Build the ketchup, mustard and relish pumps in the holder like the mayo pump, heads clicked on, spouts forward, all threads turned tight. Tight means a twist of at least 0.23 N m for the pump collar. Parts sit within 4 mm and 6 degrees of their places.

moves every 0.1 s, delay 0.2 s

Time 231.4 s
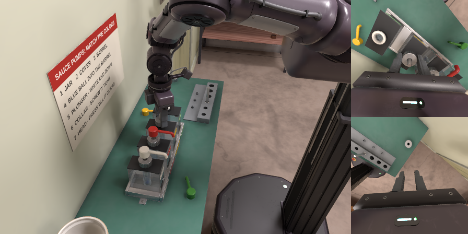C539 R512613538499600499455501589025e583531554 L489644420500600500534500406039e510530364

hold
L502498498500498501500
L501499499500487501500
L501499499501473500500
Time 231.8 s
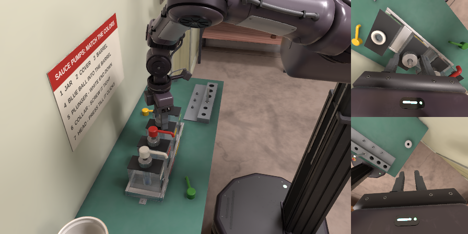C539 R512614538499600499455501589025e583531554 L488645420500600500535500406051e510530363

L500500499501460500500
L500500498500451500500
L501499499500447500500
L501499499500446500500
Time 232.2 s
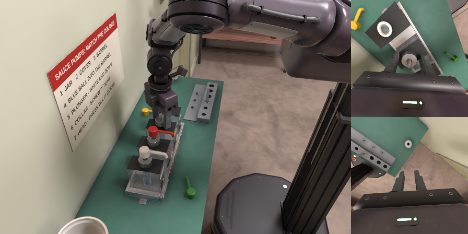C539 R512614538499600499455501589025e583531554 L488645420500600500567501425051e509533361

L501499499500447500500
L501499499500447500500e499511497
L501499499501447500500
L501500499501446500500
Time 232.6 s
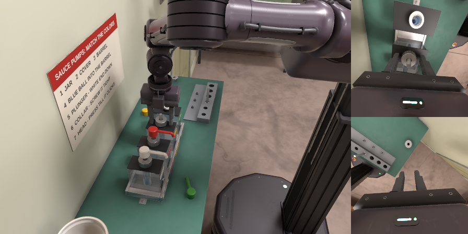C539 R512614538499600499455501589025e583531554 L488645420500600500600500497051e509539358

L501500499500447500500
L501499499500447500500e499509500
L501499499500447500500
L501499499500447500500
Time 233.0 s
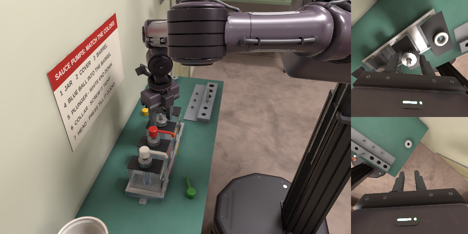C539 R512613538499600499455501589025e583532554 L488645420500600500571500570051e509545356

L501500499500446500500e500506502
Re496500498 L500499499500446500500e501499502
L501498499500447500500
L501499499500447500500e499498502
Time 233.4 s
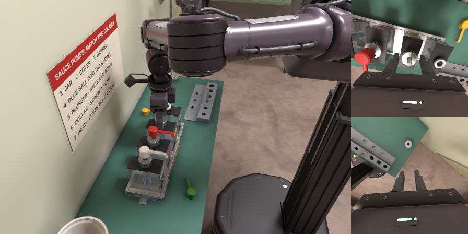C539 R512614538499600499455501589025e583532554 L488645420500600500498500600051e509548355

L501501499500447500500
L501499499500447500500e500499501
L501499499500446500500e499498502
L501498499500446500500
